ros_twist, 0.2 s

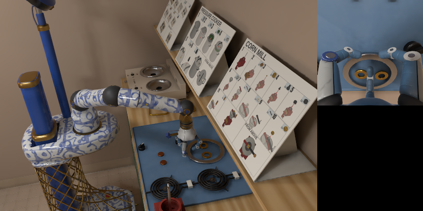R 546 -316 30, 0 1 -100, 49 87 1, 44, tips 0 -30 133, 26 15 133, -26 15 133. Base. Camera 264 -1502 1034, 11 85 -52, 98 -18 -8

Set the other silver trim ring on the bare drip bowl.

twist: {linear: {x: 0.007, y: -0.001, z: -0.042}, angular: {x: 0.00, y: 0.00, z: 0.00}}
gripper: {position: 0.044}
thumb: {thumb_x: 0.000, thumb_y: 0.000, thumb_z: 0.000}
index: {index_x: 0.000, index_y: 0.000, index_z: 0.000}
middle: {middle_x: 0.000, middle_y: 0.000, middle_z: 0.000}
cmd_vel: {linear: {x: 0.000, y: 0.000}, angular: {z: 0.00}}
